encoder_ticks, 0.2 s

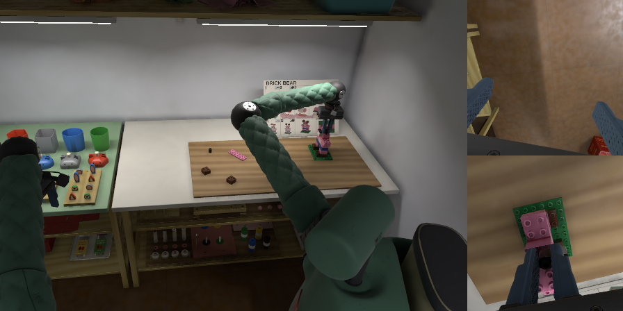R joints 112 45 76 91 -105 -88 -64, 58 -1016 161, 0 0 -100, 96 27 0, 14. L joints 113 15 -93 72 110 -99 57, 865 -52 326, 0 0 -100, 0 100 0, 110. Torso joints 453. Base. Camera 268 564 1071, 12 -81 -58, -98 -18 6
3320,2562,2911,3088,856,1043,1322,14,3331,2221,988,2862,3298,919,2701,110,453,0,0,2048

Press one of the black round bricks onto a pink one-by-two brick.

3316,2563,2917,3087,856,1046,1323,0,3331,2221,988,2861,3298,919,2701,110,453,0,0,2048
